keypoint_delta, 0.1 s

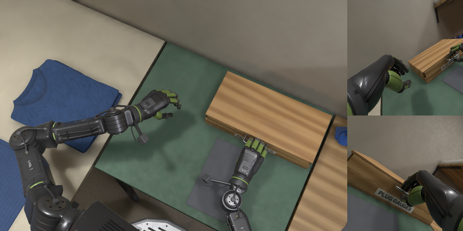R 207 1454 425, 34 64 69, 29 -77 57, 16, tips 15 31 125, 21 62 126, 4 62 126, -13 62 122, -28 65 109. L -59 1343 517, 50 86 12, -61 45 -66, 23, tips 15 -28 124, 21 -65 125, 4 -66 125, -12 -67 122, -27 -68 110. Base. Camera 2371, -4 94 35, 100 4 0

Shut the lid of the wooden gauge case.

R499498497498504498501497503t500500500i500499499m500500500r500500500l500499500 L500500500497502497502498503t500500500i500500500m500500500r500500500l500500500
